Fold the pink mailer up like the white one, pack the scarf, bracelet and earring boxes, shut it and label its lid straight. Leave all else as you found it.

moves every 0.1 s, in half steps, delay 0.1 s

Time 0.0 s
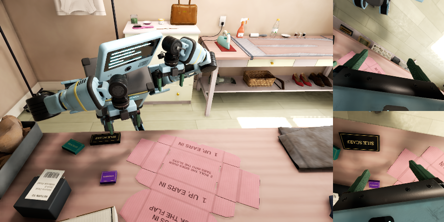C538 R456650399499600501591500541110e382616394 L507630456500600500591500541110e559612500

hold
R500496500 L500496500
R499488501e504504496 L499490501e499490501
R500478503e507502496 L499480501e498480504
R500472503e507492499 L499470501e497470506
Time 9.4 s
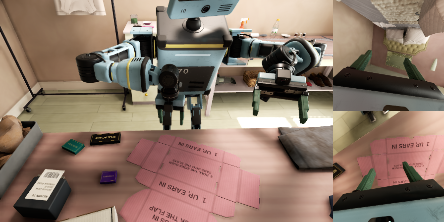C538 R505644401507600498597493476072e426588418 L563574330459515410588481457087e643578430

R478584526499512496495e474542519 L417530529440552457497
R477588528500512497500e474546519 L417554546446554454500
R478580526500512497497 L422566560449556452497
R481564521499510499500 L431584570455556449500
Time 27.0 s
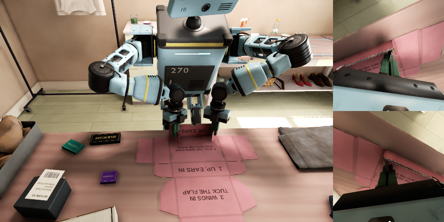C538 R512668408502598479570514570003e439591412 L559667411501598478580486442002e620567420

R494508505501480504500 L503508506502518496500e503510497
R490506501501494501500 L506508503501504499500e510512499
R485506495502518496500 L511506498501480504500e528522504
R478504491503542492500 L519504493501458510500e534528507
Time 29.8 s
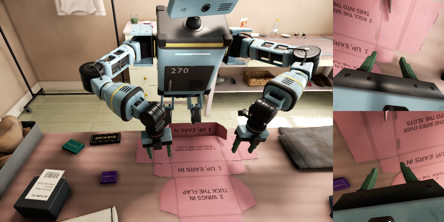C538 R495665369511599502599489508064e432597415 L582664375489599500599511508063e638583426

R501546477 L502546479
R500532494 L500530494
R500516500 L500514500
L500508500
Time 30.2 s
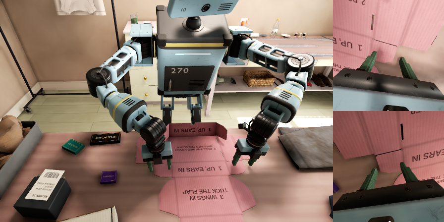C538 R495673365511599501599489508064e434600414 L583672371490599500599510508063e635587424

hold
R500502500
hold
hold
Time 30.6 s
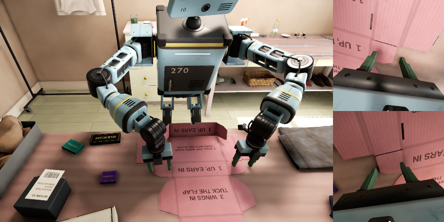C538 R495674365511599501599489508064e434600414 L583673370490599499599510508063e635587424

R500500503 L499500501
R497502508500502500500 L494502503500502500500
R493506513500504500500 L489506502500506500500
R494514511500504500500 L490512501
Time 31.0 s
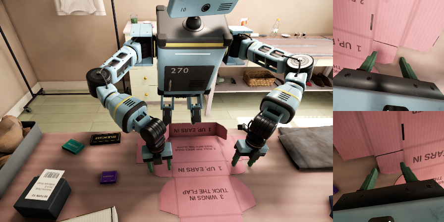C538 R495674366511599501599489507064e433601415 L582673371490599500599510507063e635587423

R498518504 L494518500
R503514500 L499516499
R503510497 L500510500
R501506499
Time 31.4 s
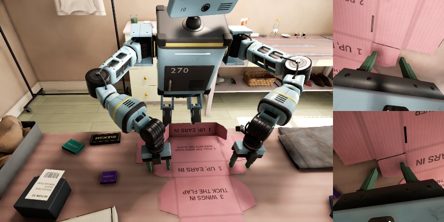C538 R494676367510600501599490506064e433601415 L580675371490599499599510506063e634589423

L500506500
R507504499 L496506498
R510502499 L493504498
R510502499 L493504498
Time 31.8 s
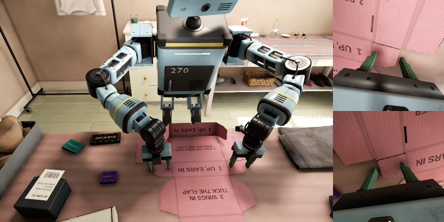C538 R495676367509600501599491505065e434601415 L580675371491600500599509506064e633589423

hold
R507502499
L494504500
L494504500
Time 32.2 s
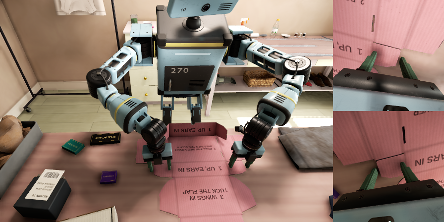C538 R495676367509600501599491506064e434601415 L580676371491600500599509506064e633589422

R510502499 L489504500
R514502500 L483504499
R514502500 L483502499
R514500500 L486502500
